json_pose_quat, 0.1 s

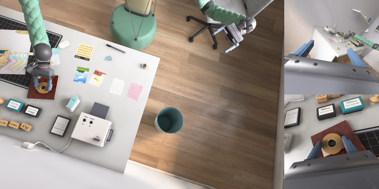R 1090 -221 767, 74 1 -67, 2 -100 0, 67. L 567 667 954, 78 -62 -7, -60 -78 19, 110. Camera 1233 337 1730, -29 0 -96, -30 95 9
{"right": {"position": [1.090, -0.221, 0.767], "rotation": [0.002, -0.915, -0.010, -0.403], "gripper": 0.067}, "left": {"position": [0.567, 0.667, 0.954], "rotation": [0.286, 0.711, -0.171, 0.619], "gripper": 0.110}}

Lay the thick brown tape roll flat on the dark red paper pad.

{"right": {"position": [1.090, -0.222, 0.767], "rotation": [0.006, -0.916, -0.009, -0.402], "gripper": 0.098}, "left": {"rotation": [0.285, 0.711, -0.172, 0.619]}}
